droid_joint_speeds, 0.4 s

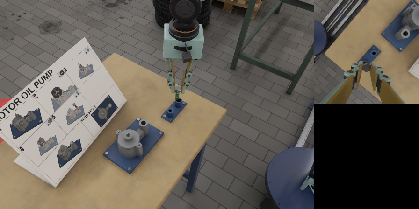R joints 63 40 105 0 34 -98, 378 -676 126, 0 0 -100, 57 -82 0, 24. Torso joints 153. Camera 978 -331 862, -51 -37 -77, -60 80 0

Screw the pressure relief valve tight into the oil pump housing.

[-0.11, 0.01, -0.18, -0.02, 0.17, -0.52, 1.00, 0.000]
